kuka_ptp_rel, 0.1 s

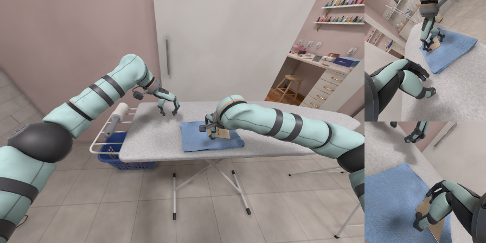R joints 86 61 -57 114 83 -99 100, 587 -142 896, 5 0 -100, 100 4 5, 31, tips 13 9 94, 13 69 94, 5 37 61. L joints 98 33 -47 58 124 -95 -9, 651 20 948, 0 0 -100, -17 98 0, 29, tips 13 -18 104, 18 -60 105, 4 -60 105. Torso joints 133. Camera 236 -6 1248, 76 -6 -64, -6 -100 2

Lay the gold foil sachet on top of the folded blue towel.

R: PTP_REL {A1 0.38, A2 0.12, A3 0.11, A4 -0.08, A5 0.53, A6 -0.21, A7 -0.06}
R: GRIP(33.6)
R: SET_index({index_x 0.0, index_y 0.6, index_z 1.5})
L: PTP_REL {A1 0.02, A2 0.26, A3 0.07, A4 0.19, A5 0.21, A6 -0.23, A7 0.12}
L: GRIP(28.7)
